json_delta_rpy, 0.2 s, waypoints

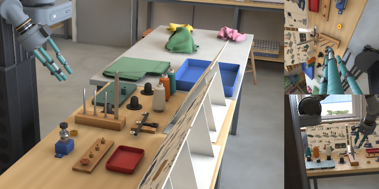R 397 -401 187, 56 19 -81, -40 -79 -46, 35. Base. Camera 1075 -1656 682, -27 89 -37, 95 30 3

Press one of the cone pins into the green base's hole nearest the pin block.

{"arm": {"position": {"x": 30.4, "y": 22.8, "z": -21.0}, "rotation": {"roll": 7.8, "pitch": -6.9, "yaw": -12.0}}, "base": {"forward": 0.0, "left": -0.2, "turn_left": 0.0}}
